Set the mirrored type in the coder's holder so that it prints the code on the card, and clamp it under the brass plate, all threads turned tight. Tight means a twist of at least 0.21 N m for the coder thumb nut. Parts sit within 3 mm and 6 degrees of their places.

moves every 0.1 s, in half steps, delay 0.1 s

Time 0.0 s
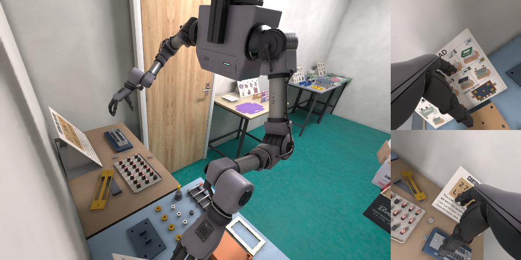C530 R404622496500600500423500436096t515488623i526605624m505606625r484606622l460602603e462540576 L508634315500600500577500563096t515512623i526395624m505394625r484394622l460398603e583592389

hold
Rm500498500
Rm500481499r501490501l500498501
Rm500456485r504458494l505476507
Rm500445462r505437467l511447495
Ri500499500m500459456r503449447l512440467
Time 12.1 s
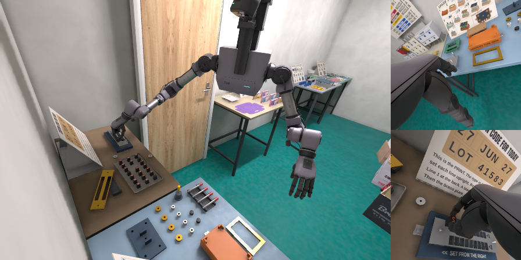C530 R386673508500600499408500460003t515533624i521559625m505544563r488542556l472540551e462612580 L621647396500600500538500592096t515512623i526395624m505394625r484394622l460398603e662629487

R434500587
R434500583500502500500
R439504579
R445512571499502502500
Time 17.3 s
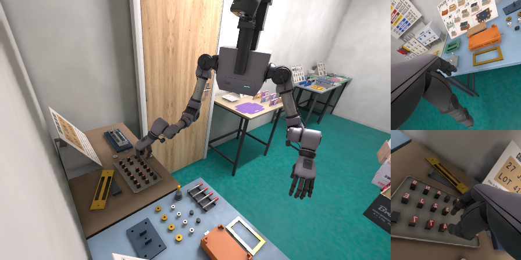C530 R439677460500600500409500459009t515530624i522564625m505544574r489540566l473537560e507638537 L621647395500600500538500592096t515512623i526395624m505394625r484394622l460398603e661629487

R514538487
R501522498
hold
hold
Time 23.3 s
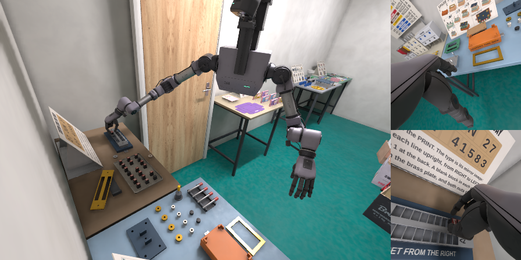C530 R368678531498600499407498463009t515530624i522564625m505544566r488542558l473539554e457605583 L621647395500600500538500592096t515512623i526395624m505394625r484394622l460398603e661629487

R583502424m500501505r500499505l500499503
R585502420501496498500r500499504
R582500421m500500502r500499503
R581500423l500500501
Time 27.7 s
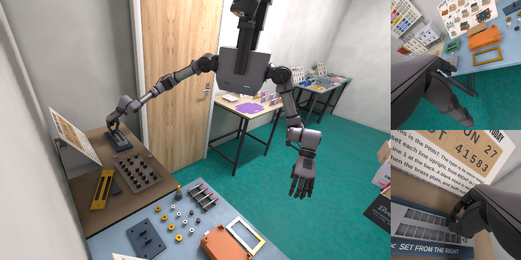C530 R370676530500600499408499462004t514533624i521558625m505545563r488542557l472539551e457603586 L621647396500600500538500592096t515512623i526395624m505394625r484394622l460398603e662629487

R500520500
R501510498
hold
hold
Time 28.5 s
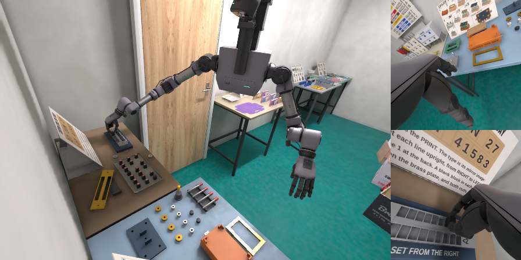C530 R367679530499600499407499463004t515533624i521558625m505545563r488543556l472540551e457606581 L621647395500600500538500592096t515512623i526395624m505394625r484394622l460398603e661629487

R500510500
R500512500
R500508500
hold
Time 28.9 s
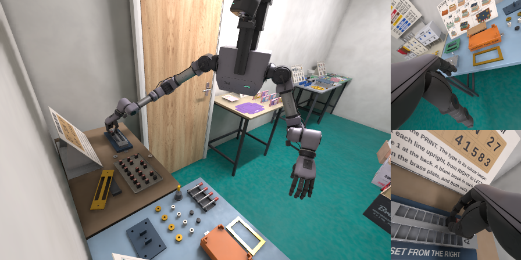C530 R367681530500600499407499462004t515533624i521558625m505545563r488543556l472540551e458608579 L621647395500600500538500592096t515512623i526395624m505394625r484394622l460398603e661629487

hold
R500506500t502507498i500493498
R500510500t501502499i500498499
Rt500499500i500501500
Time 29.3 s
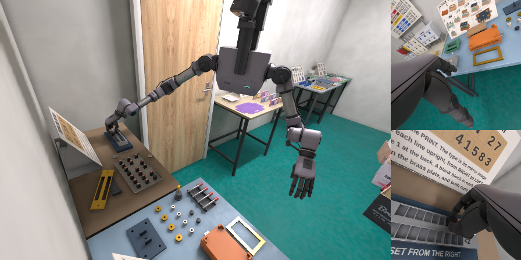C530 R367682531499600499407499462004t515533624i521558625m505545563r488543556l472540551e458608579 L621647396500600500538500592096t515512623i526395624m505394625r484394622l460398603e661629487

hold
Rt500499500i500501500
Ri500501500
Rt500498500i500502500
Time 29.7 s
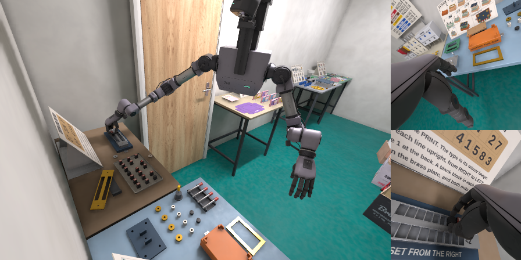C530 R367682531499600499407499462006t515531624i522560625m505545563r488543556l472540551e458609578 L621647396500600500538500592096t515512623i526395624m505394625r484394622l460398603e661629487

R501498498
R508478489m500500501
R519458476i500502500m500499505r500498504l500499504
R541466452m500500506r500499505l501497505
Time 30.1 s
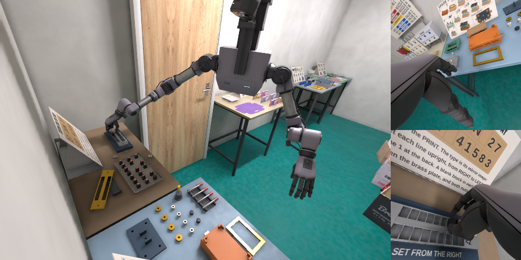C530 R368681529499600499407499463009t515529624i522562625m505545563r488543556l472540551e458608579 L621647395500600500538500592096t515512623i526395624m505394625r484394622l460398603e661629487

R560486428m500500506r500499505l501498506
R571500415501498498500i500501500m500500506r500499506l500499504
R571500415m500499505l500500503
R569500414r500499504l500500502
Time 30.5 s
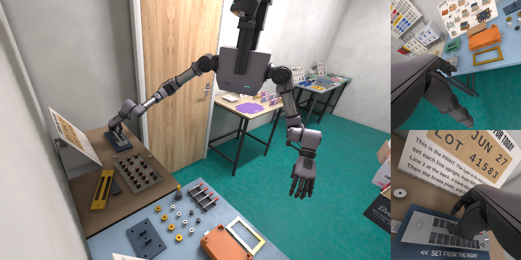C530 R381676514499600500408499462010t515529624i522564625m505544572r489541563l473538558e461610581 L621647395500600500538500592096t515512623i526395624m505394625r484394622l460398603e661629487

R570502413500498500500
R570500413
R572500414
R571500415500498500500
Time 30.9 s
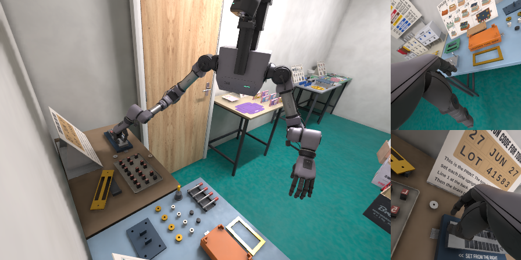C530 R396676495499600500408499461009t515529624i522564625m505543574r489540566l473538559e469622571 L621647396500600500538500592096t515512623i526395624m505394625r484394622l460398603e661629487

R569502416
R570500413501498498500
R573500412
R571500415500498500500
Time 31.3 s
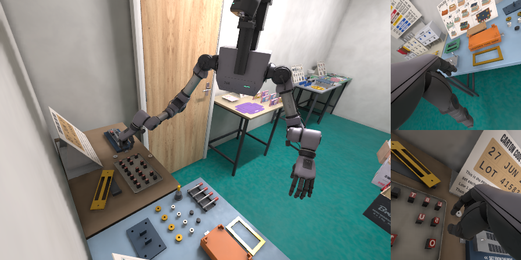C530 R411676477500600500408500460009t515529624i522564625m505543574r489540566l473538559e480631556 L621647395500600500538500592096t515512623i526395624m505394625r484394622l460398603e661629487

R571502415
R569502414500498500500
R569500414
R571500415500498500500
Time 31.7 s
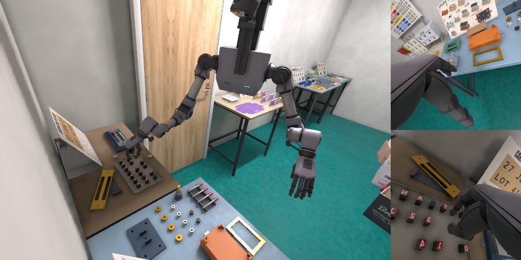C530 R426676459500600500409500459009t515529624i522564625m505543574r489540566l473538559e493634539 L621647396500600500538500592096t515512623i526395624m505394625r484394622l460398603e661629487

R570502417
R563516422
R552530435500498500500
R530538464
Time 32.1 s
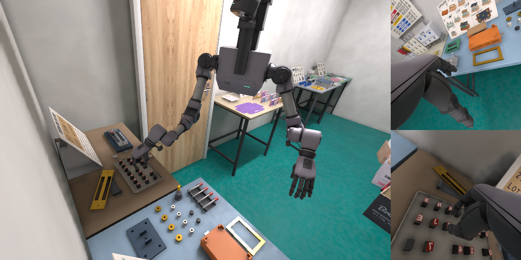C530 R439678444500600500409500459009t515529624i522564625m505543574r489540566l473538559e505633523 L621647395500600500538500592096t515512623i526395624m505394625r484394622l460398603e661629487

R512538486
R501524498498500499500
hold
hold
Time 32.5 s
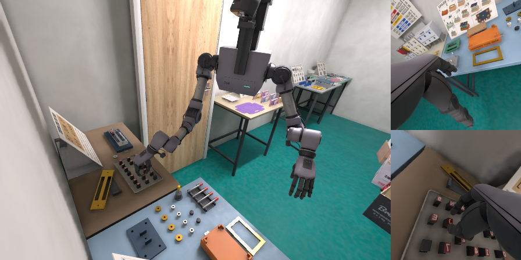C530 R443685438500600500409500458010t515529624i522564625m505543574r489540566l473538559e507631519 L621647396500600500538500592096t515512623i526395624m505394625r484394622l460398603e661629487

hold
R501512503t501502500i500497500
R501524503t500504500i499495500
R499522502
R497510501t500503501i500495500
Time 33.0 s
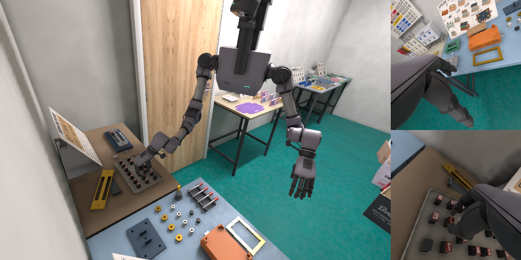C530 R443686439500600500409500458008t515530624i522563626m505543574r489540566l473538559e507631519 L621647395500600500538500592096t515512623i526395624m505394625r484394622l460398603e661629487

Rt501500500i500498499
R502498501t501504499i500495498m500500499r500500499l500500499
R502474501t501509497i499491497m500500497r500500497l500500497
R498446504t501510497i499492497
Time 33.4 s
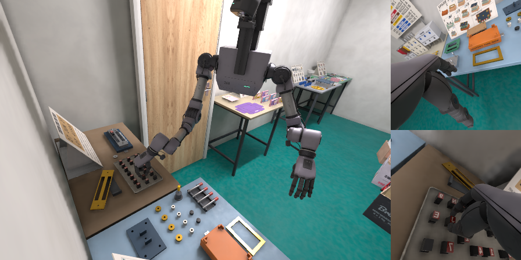C530 R443688439500600500409500458005t515531624i521559625m505543574r489540566l473538559e507631519 L621647395500600500538500592096t515512623i526395624m505394625r484394622l460398603e661629487

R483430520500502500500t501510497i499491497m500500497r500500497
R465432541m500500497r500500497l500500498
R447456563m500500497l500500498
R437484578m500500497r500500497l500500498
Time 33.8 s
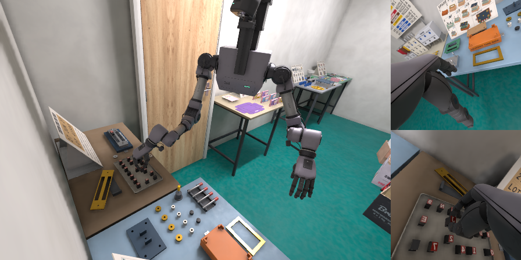C530 R439675443500600500409500459003t514533624i521558625m505543570r489540562l473538556e505633523 L621647395500600500538500592096t515512623i526395624m505394625r484394622l460398603e662629487

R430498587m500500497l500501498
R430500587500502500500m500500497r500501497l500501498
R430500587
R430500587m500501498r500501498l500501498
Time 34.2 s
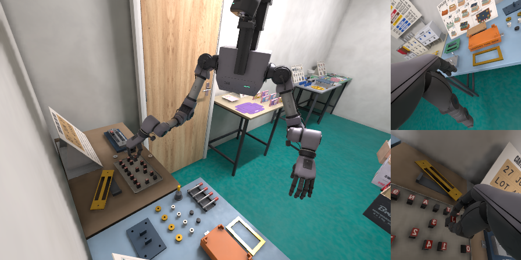C530 R425673461500600500409500459003t514533624i521558625m505543566r488541558l473539553e493634538 L621647395500600500538500592096t515512623i526395624m505394625r484394622l460398603e662629487

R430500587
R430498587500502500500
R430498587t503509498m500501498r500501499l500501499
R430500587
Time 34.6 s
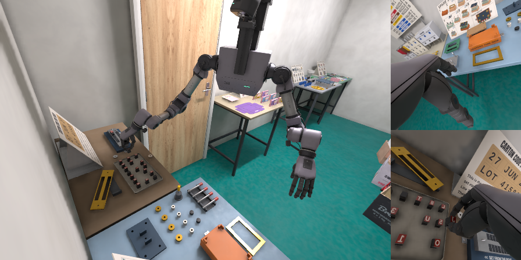C530 R412673477500600500409500459003t514533624i521558625m505544564r488542557l472539551e480630557 L621647395500600500538500592096t515512623i526395624m505394625r484394622l460398603e662629487

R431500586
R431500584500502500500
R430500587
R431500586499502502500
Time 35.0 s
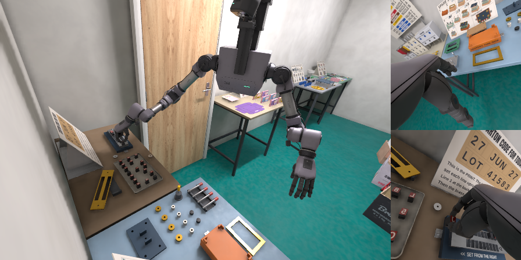C530 R397673495500600500408500460004t515533624i521558625m505545562r488543556l472540551e468620573 L621647395500600500538500592096t515512623i526395624m505394625r484394622l460398603e662629487

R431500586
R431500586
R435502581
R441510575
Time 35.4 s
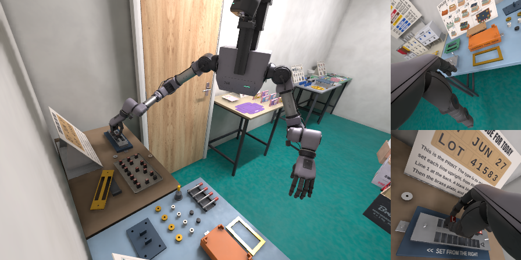C530 R383673514500600499408499461004t515533624i521559625m505545562r488543556l472540551e460607584 L621647396500600500538500592096t515512623i526395624m505394625r484394622l460398603e662629487

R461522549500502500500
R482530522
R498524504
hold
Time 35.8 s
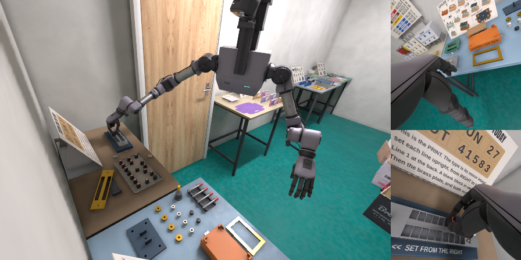C530 R372677527500600499408500462004t515533624i521559625m505545562r488543556l472540551e458605584 L621647396500600500538500592096t515512623i526395624m505394625r484394622l460398603e662629487

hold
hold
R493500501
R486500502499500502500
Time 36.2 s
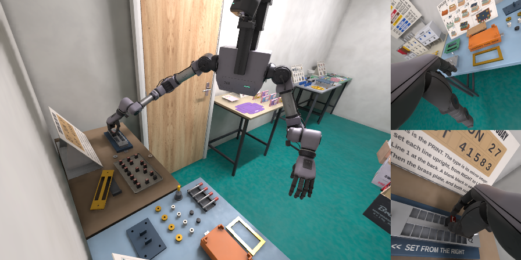C530 R372678527500600499408499462004t515533624i521559625m505545562r488543556l472540551e458606584 L621647396500600500538500592096t515512623i526395624m505394625r484394622l460398603e661629487

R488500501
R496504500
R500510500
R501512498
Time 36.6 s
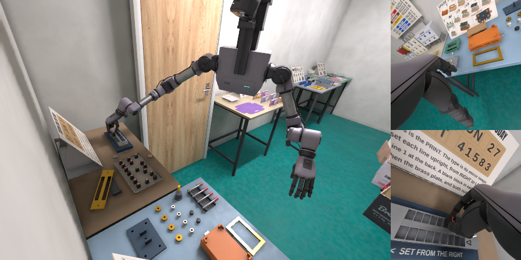C530 R370679527499600499408499462004t515533624i521559625m505545562r488543556l472540551e458607582 L621647396500600500538500592096t515512623i526395624m505394625r484394622l460398603e661629487

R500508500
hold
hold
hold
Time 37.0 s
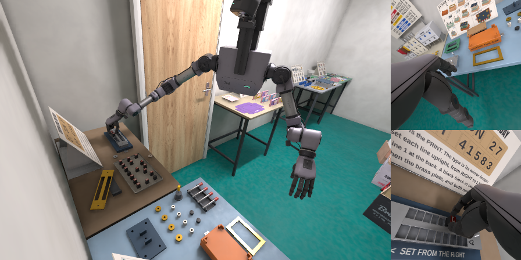C530 R370680527499600499408498462004t515533624i521559625m505545562r488543556l472540551e459608581 L621647395500600500538500592096t515512623i526395624m505394625r484394622l460398603e661629487

R500506500t501507498i499493498
R500510500t501502499i500498499
Rt500499500i500501500
hold
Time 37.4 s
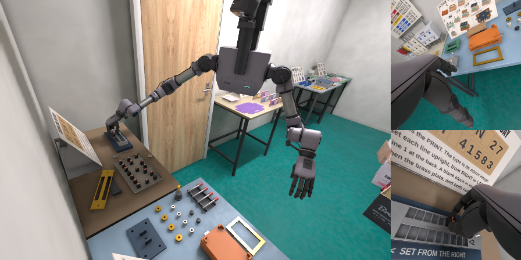C530 R370681527499600499408499462004t515533624i521559625m505545562r488543556l472540551e459609580 L621647395500600500538500592096t515512623i526395624m505394625r484394622l460398603e661629487

Rt500499500i500501500
R500500500t500499500
Rt500497500i500502500
R501498498
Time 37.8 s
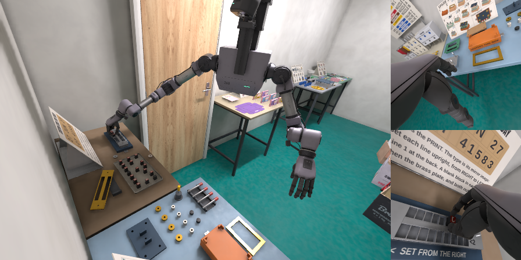C530 R370682527499600499408498462007t515531624i522561626m505545562r488543556l472540551e459609580 L621647396500600500538500592096t515512623i526395624m505394625r484394622l460398603e661629487

R508480489t500499500i500502500m500499503r500499502l500499502
R520464474i500502500m500499506r500499505l501498505
R538472452500498500500r500499505l501497506
R554488431m500500506r500499506l500499505
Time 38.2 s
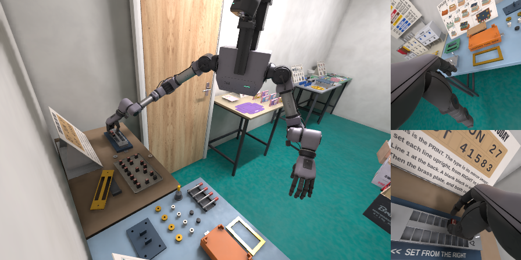C530 R372678525499600499408498462010t514529624i522563625m505544565r488542558l473539553e459607582 L621647396500600500538500592096t515512623i526395624m505394625r484394622l460398603e661629487

R565500419501498498500m500500506r500499505l500500504
R565500419r500499504
R562500420m500500503
R562500420500498500500r500500501
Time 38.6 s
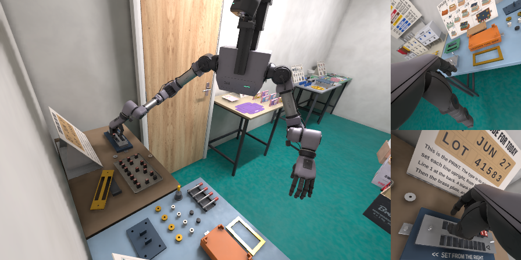C530 R385676509499600499408499461010t514529624i522564626m505544573r489540565l473538559e463614578 L621647395500600500538500592096t515512623i526395624m505394625r484394622l460398603e661629487

R565502419r500500501
R565502419501498498500
R564500421501498498500
R562500420
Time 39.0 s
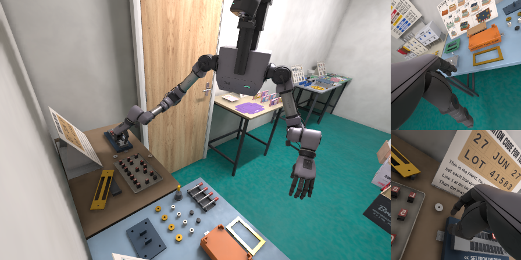C530 R398676492499600500408499460010t514529624i522564626m505544574r489540566l473538559e472625567 L621647395500600500538500592096t515512623i526395624m505394625r484394622l460398603e661629487

R565500419500498500500
R563504422501498498500
R554518431501498498500
R542534445500498500500
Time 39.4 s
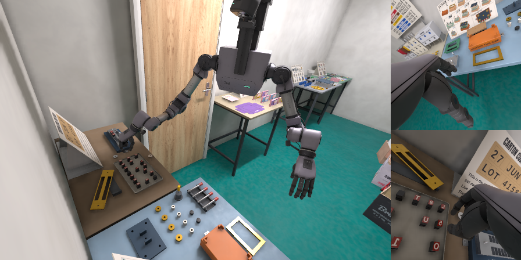C530 R412676475500600500409500459010t514529624i522564626m505544574r489540566l473538559e483632551 L621647395500600500538500592096t515512623i526395624m505394625r484394622l460398603e661629487

R525540470
R510536489
R500520500
hold
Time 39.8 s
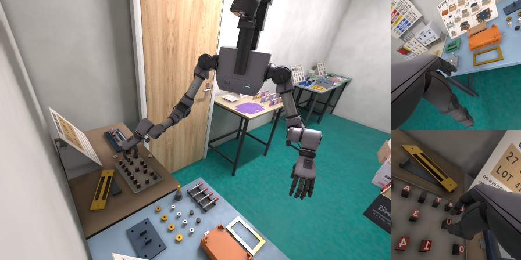C530 R418684467500600500409500458010t514529624i522564626m505544574r489540566l473538559e489634543 L621647395500600500538500592096t515512623i526395624m505394625r484394622l460398603e661629487

hold
R499512502500498500500t501501500i500498500
R501524503t501505500i500495500
R502520501500498500500
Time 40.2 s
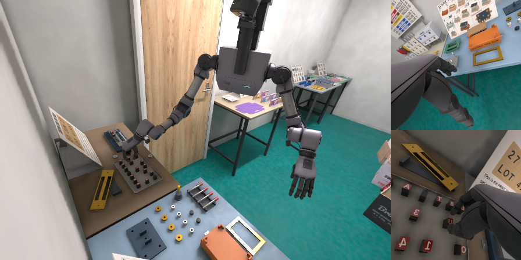C530 R417685467500600500409500458009t515529624i522563626m505544574r489540566l473538559e489634543 L621647395500600500538500592096t515512623i526395624m505394625r484394622l460398603e661629487

R500510500t500504500i500495500
Rt500501499i500498499
R500496500t500505498i499494497m500500499r500500499l500500499
R502474501t501510497i499490496m500500497r500500497l500500497
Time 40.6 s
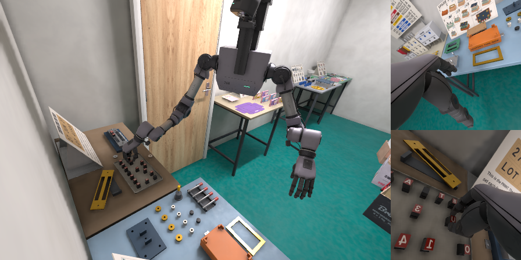C530 R417688467500600500410500457005t515532624i522560626m505544574r489540566l473538559e490634542 L621647395500600500538500592096t515512623i526395624m505394625r484394622l460398603e661629487

R498450504i499491497
R486434518m500500497r500500497
R473432535m500500497r500500497l500500498
R454452557500502500500t502508498m500500497l500500498
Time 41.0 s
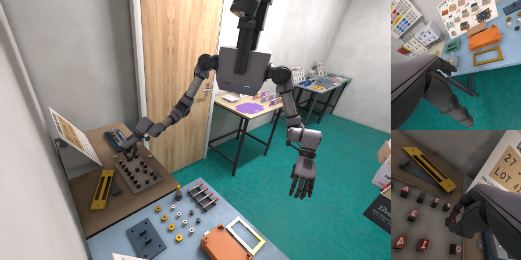C530 R417681468500600500410500457003t514533624i521559625m505544571r489540563l473538556e487633546 L621647395500600500538500592096t515512623i526395624m505394625r484394622l460398603e662629487

R443480574m500500497r500500497l500500498
R440496581500502500500m500500497l500501498
R437500582500502500500m500500497r500501497l500501498
R434500583500502500500
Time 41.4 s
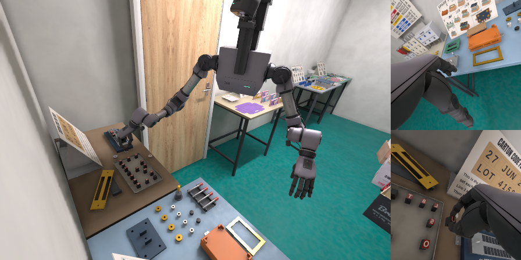C530 R406673483500600500409500458003t514533624i521559625m505544567r489540559l473538554e476628560 L621647396500600500538500592096t515512623i526395624m505394625r484394622l460398603e662629487

R436498584500502500500m500500497r500501498l500501498
R436500584500504500500
R436500584
R436500584t503508498m500501499r500501499l500501499
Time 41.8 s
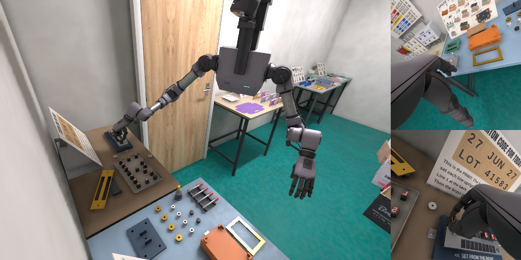C530 R392673501500600500409500460003t514533624i521559625m505544563r488541557l472540551e466618575 L621647396500600500538500592096t515512623i526395624m505394625r484394622l460398603e662629487

R438500580500502500500
R442506576
R448512570499502502500
R467522546499502502500
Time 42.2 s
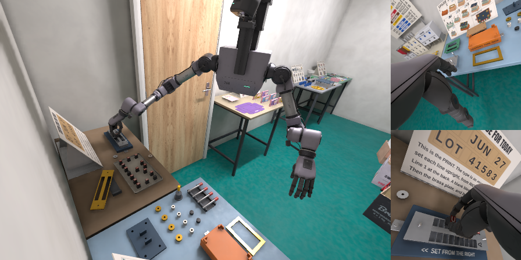C530 R381673516500600500408500461004t515533624i521559625m505545562r488542556l472540551e459607584 L621647396500600500538500592096t515512623i526395624m505394625r484394622l460398603e662629487

R485528519
R499520502
R501506498
hold
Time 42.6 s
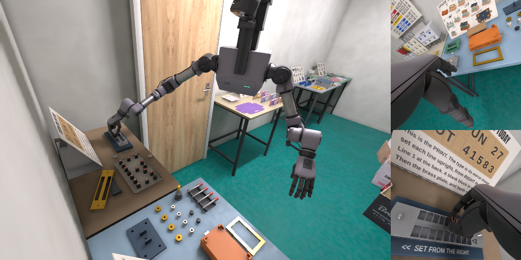C530 R375678524500600499408499462004t515533624i521559625m505545562r488542556l472540551e459607584 L621647395500600500538500592096t515512623i526395624m505394625r484394622l460398603e662629487

hold
R493502501
R487502502
R488502501
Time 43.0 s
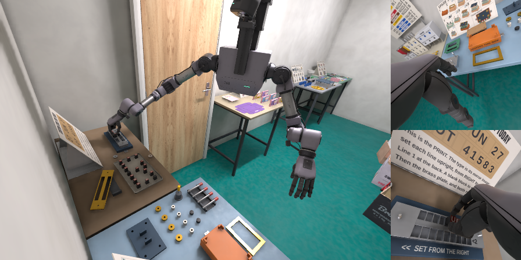C530 R374678524499600499408499461004t515533624i521559625m505545562r488542556l472540551e459608583 L621647396500600500538500592096t515512623i526395624m505394625r484394622l460398603e661629487

R496504500
R500508500
R501512498500498500500
R501510498
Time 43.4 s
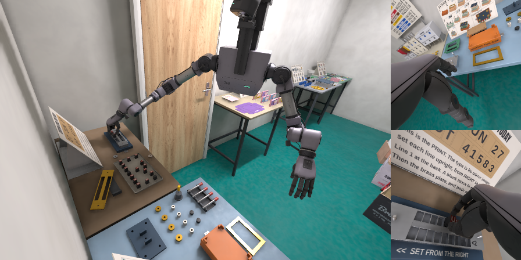C530 R373679524499600499408499462004t515533624i521559625m505545562r488542556l472540551e459609581 L621647395500600500538500592096t515512623i526395624m505394625r484394622l460398603e661629487

hold
hold
hold
R500504500t501505499i500496499
